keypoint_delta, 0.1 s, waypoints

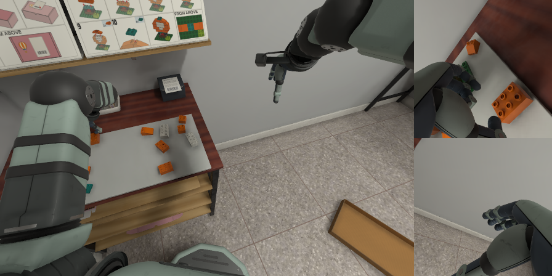R 183 295 399, 0 100 0, 14 0 99, 81, tips 13 -10 103, 18 89 104, 3 90 105, -11 90 102. L -464 544 429, 0 100 -1, 94 1 33, 28, tips 13 -11 91, 13 -68 91, 5 -36 62, -8 -34 55. Base. Camera 1398, 0 79 61, 100 0 0

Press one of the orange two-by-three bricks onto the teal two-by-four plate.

R500500499500499501500499501 L502502502504499502496499499t500500500i500500500m500500499r500500500 B500500499
